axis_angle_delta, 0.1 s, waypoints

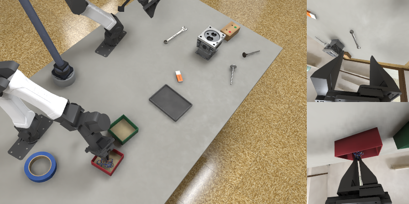R 375 -250 41, 68 -14 -71, 21 98 0, 6. L 186 426 162, 48 31 -82, -72 67 -18, 75. Camera 651 -612 1156, -18 51 -84, 88 46 9

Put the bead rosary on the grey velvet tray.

right position: 0.1 -0.1 0.9; rotation: 0.03 -0.97 -0.26 1.3; gripper: 0.4
